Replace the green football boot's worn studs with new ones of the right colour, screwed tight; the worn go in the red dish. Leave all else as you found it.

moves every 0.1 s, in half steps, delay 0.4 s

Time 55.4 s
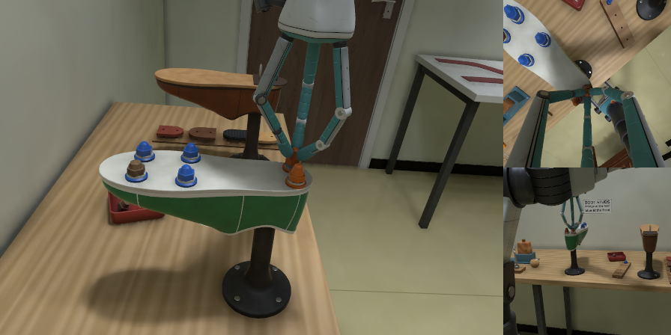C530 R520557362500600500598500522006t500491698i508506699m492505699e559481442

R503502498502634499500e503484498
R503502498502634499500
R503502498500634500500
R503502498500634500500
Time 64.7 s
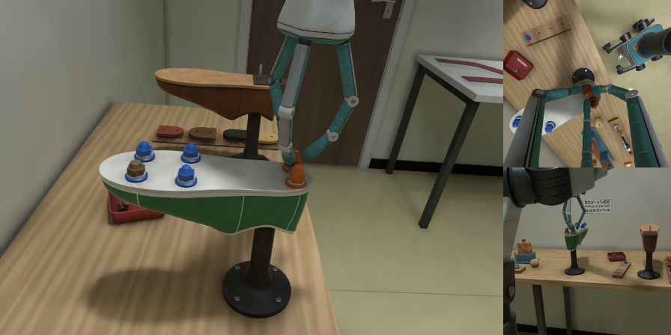C530 R520557362500600499564499423024t500481700i516509699m484509699e560478442

R503498498500370500500
R502500499500372500500e500510503
R502498499500372500500
R503496498500370500500
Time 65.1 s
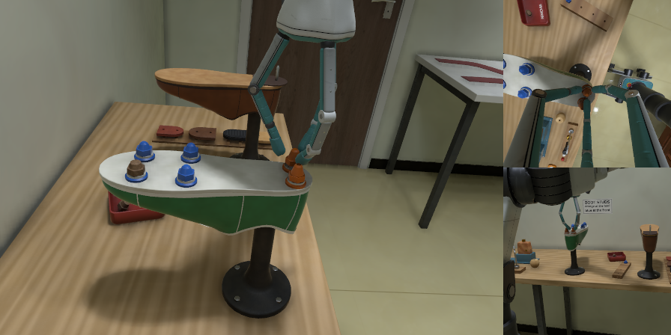C530 R520557362500600500599500489024t500481700i516509699m484509699e559480442

R503496498500370500500
R503498498500370500500
R502498499500370500500e500510503
R503498498500370500500
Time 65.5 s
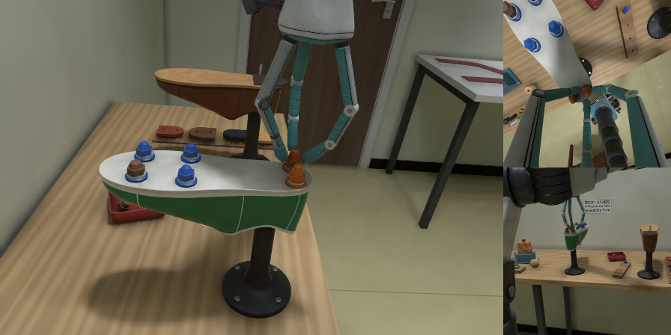C530 R520557363501600500579499561024t500481700i516509699m484509699e559482442

R502496496500370500500
R503498498500372500500
R502498499500372500500e501510504
R502498499500370500500
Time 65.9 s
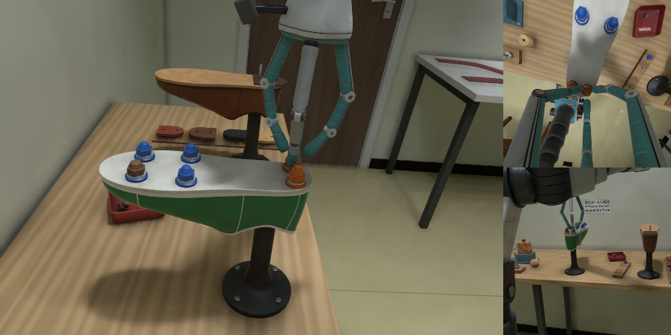C530 R520557363501600501503499600024t500481700i516509699m484509699e558485442

R502496499500370500500t500504500i498499500m502499500
R503498498500370500500t500506500i496498500m504498500
R503500498500378500500t500506500
R503498498500414500500t500506500i496498500m504498500e502506506
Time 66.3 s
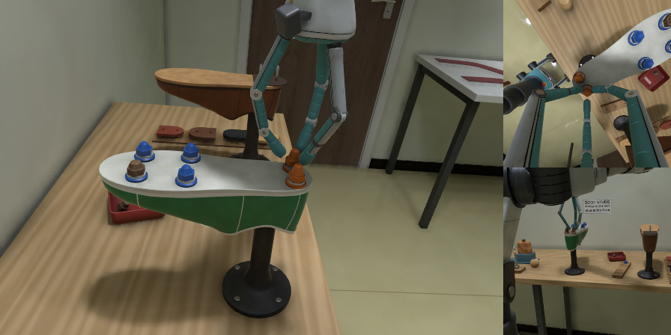C530 R520557362500600501440500580024t500481700i516509699m484509699e558486442

R503498498500454500500i496498500m504498500
Rt500501499i496498500m504498500
R502498499500506500500t500505498i496498498m504498498
R502498499500546500500t500511496i490494495m511494495
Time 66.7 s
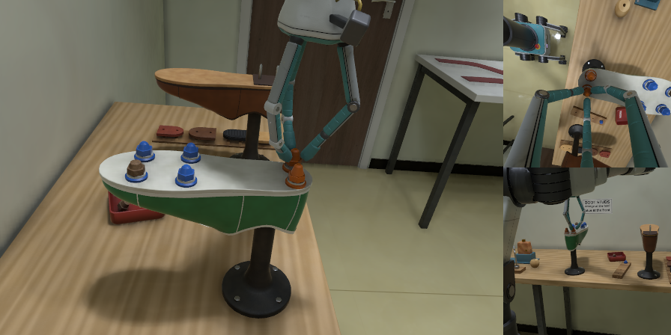C530 R520557362500600500400500508015t500487700i512507699m488507699e558488442

R502498499500592500500t500517494i483490492m518490492
R502498499500624500500t500517494i482489492m518489492e504492502
R502498499500636500500t500513495i484492494m514490494
R500498497500638500500t500511496i485495495m510490495
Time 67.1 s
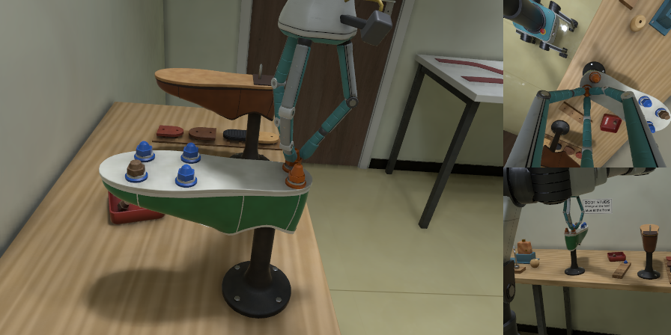C530 R520557362500600500400500499009t500490699i509506699m490506699e558488442

R502498499501640502500t500513495i483494493m512488494
R502498499501640502500t500510496i486496495m509490495e503490500
R502498499501640502500
R502498499500640500500t500512495i484495494m511489494
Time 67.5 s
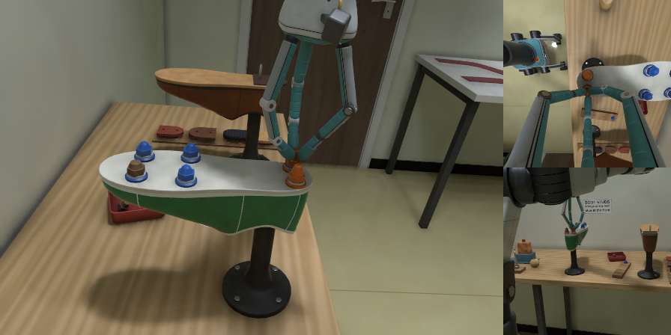C530 R520557362500600500423500564006t500491699i509504699m493507698e558486442

R502498499500640500500t500512496i485496495m510490495e504488502
R502498499500640500500t500511496i486496495m509490495
R504498499500640500500
R504498499500640500500
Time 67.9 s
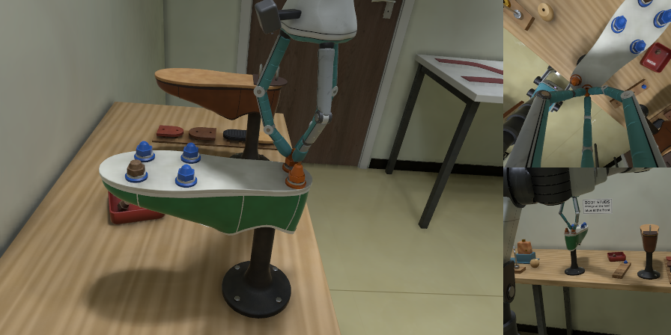C530 R520557362500600501496499600007t500491699i509504698m492506698e558485442

R504498499500638500500t500510497
R503498498500638500500t500511496i486496494m511489494e505490504
R503498498500640500500i487496495m510490495
R503498498500640500500
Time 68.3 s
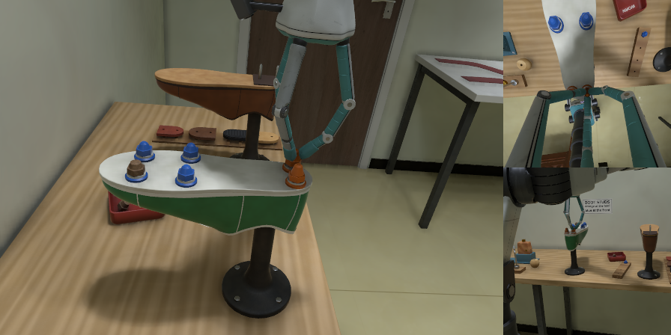C530 R520557362501600500571500570007t500491699i509504699m491506698e559483442

R503498498500640500500e504484499
R503498498500638500500i485496495m510489495
R503498498500640500500t500510497i486496495m509489495
R503498498500640500500
